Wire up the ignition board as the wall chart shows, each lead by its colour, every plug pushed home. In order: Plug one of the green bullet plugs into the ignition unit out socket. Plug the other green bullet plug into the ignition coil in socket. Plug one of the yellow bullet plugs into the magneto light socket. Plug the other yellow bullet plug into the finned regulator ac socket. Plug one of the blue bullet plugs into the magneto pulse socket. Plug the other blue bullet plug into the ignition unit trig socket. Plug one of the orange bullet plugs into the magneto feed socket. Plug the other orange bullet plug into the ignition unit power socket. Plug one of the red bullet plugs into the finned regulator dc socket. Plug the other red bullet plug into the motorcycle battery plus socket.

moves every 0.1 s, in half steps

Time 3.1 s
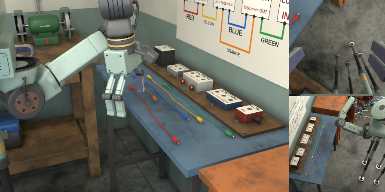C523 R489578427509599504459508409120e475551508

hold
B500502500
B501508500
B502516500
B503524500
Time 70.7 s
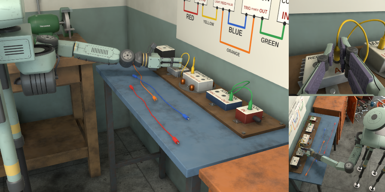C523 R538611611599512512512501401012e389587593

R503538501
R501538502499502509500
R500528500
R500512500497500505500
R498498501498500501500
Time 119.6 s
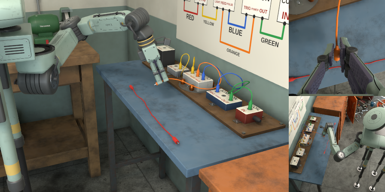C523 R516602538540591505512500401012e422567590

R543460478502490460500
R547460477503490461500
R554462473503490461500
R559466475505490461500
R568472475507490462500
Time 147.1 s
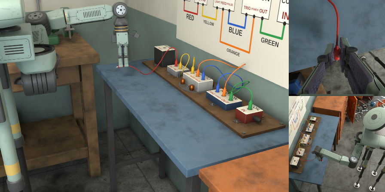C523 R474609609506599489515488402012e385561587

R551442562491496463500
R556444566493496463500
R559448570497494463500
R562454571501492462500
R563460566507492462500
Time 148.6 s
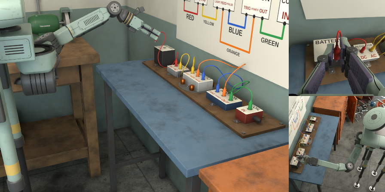C523 R513586648585551511519490402012e391585593

R531506520517490466500
R528512516517490466500
R525514513517492467500
R524518509519492467500
R521520508517494467500
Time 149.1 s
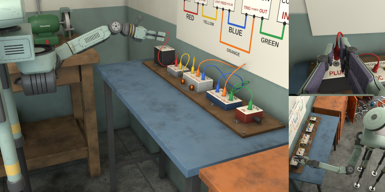C523 R520590651595521524525499403012e388602592

R514514504511496480500
R504506501504498492500
hold
hold
hold
R500506500
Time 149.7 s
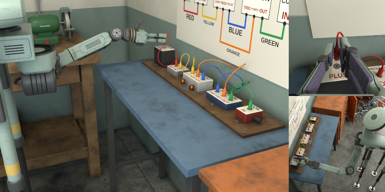C523 R521591652596515525526500403012e388609591

R500512500
R501518502
R500518500
R500520500
R500522500
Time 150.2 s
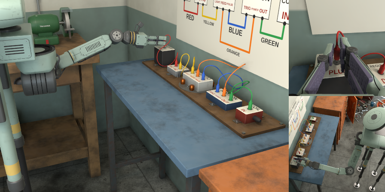C523 R521595652596515525526500403012e388611590

R502526499
R502528499499500504500
R503534501499500509500
R503538501497500509500
R503534501
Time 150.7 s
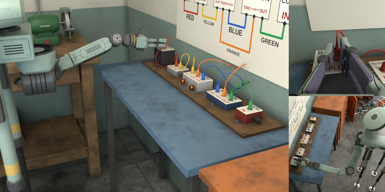C523 R521598652596514526526501403012e389613590

R503530501
R503514501497502505500
R501500502499502503500
R500496500
hold
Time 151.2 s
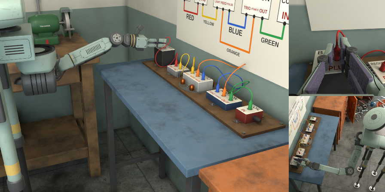C523 R521598652596514525525500403012e389614590

hold
R500496500500500500511
hold
hold
hold
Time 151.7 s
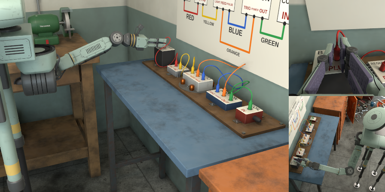C523 R521597652596515525525500403013e389613590

hold
R500502500
R497502499
R482498495
R461492489
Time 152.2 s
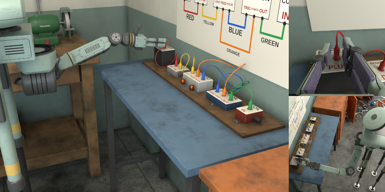C523 R519597651596515525525500403023e387613590

R438484484499500509500
R424478480495500518540
R420468479493500525540
R422464478491500526540
R428458478493502525540
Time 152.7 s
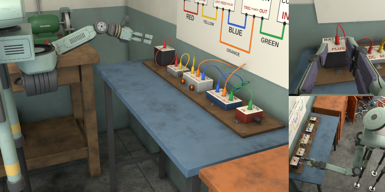C523 R500590646592532525526500404040e372602587

R428452478493502525536
R433444479493502523500
R440444483494500521500
R464462490496500514500
hold
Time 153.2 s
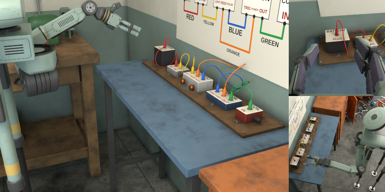C523 R486578642585547523526500403072e364587583

R500498500
hold
hold
R500500500
hold
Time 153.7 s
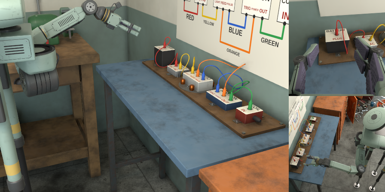C523 R486578642585547523526500403072e364586584

hold
hold
hold
hold
hold
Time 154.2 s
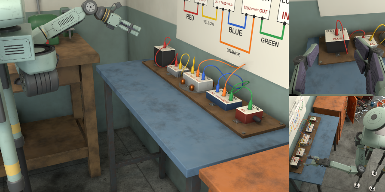C523 R486578642585547523526500403072e364586584

done
